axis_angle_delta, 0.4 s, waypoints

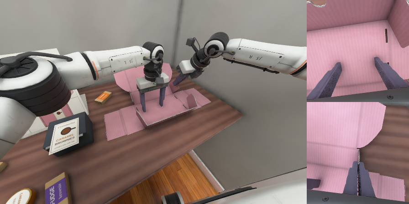R 596 -249 79, 51 20 -84, 23 -97 -9, 3. L 508 -97 15, 1 0 -100, -21 98 0, 85. Base. Head -13 43. Camera 148 -18 387, 71 -16 -68, -22 -97 0

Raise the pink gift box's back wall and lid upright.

right position: -4.0 -1.0 -2.9; rotation: -0.96 0.17 -0.21 3.3; gripper: 0.5
left position: 0.1 0.1 -2.2; rotation: 0.06 0.13 0.99 0.8; gripper: 8.5
base: 0.0 0.0 0.0
